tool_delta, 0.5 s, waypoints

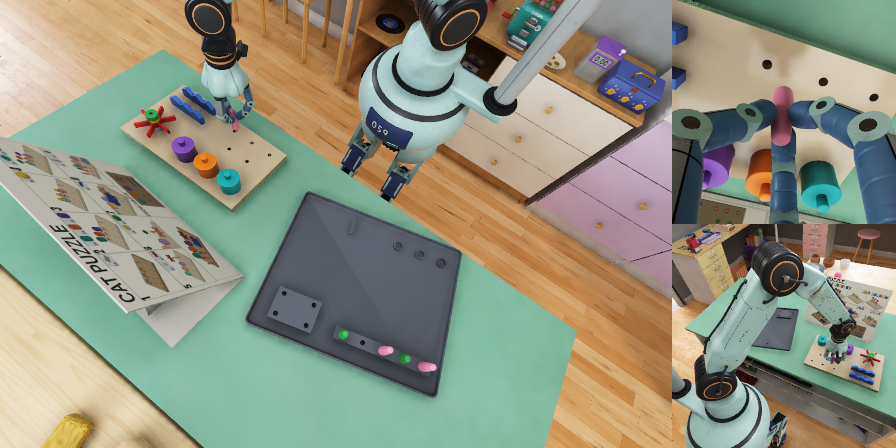R -168 587 546, 0 100 0, 68 0 -73, 9, tips 0 -14 145, 10 6 144, -10 6 144. Base. Camera 688, 13 90 42, 99 -14 0

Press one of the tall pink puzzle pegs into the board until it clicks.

R503480518501500500491t500517490i480487486m521488485
